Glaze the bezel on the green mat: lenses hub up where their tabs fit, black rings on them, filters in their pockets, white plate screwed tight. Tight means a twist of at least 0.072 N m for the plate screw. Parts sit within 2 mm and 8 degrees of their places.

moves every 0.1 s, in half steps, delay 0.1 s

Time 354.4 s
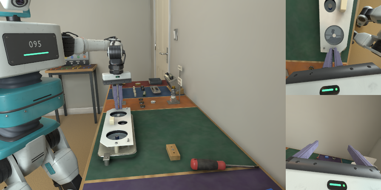C517 R455472332600507506506489401128e374537303 L471582472499600500404499470007e459510546

L502500500500474500500
L502500500500450500500
L502500500500422500500
L500500500500402500500
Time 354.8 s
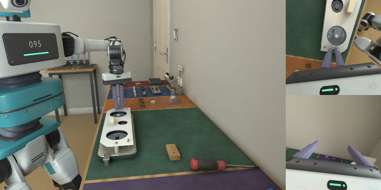C517 R455472332600507506506489401128e374537303 L472582472500600500416500446014e459511546

L498500500500392500500
L498500500500390500500e500494500
L500500500500392500500
L500500500502392500500
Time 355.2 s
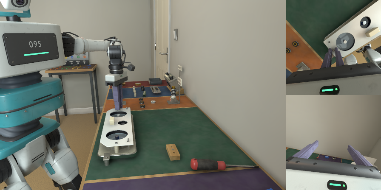C517 R455472332600507506507489401128e374537303 L471582472500600500482500402014e459510546

L500500500502390500500
L500500500500390500500
L500500500500390500500
L500500500500392500500
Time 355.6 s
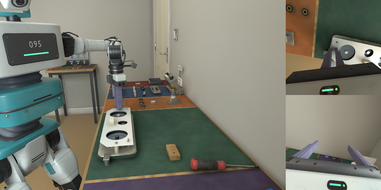C517 R455472332600507506507489401128e374537303 L471582472500600500561500421014e459511546

L500500500500392500500
L500500500500392500500e500498500
L500500500500396500500
L500500500500404500500
